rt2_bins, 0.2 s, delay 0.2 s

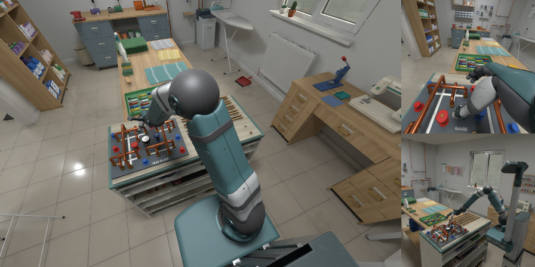R 623 259 196, 17 56 -81, 96 -28 0, 83, tips 15 -3 124, 24 96 126, 6 95 125. Base. Head -21 51. Camera 10 146 792, 58 -22 -78, -35 -94 0

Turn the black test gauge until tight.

0 127 128 128 128 128 128 34 128 128 128 128 128 128 128 128 128 128 128 128 128 128
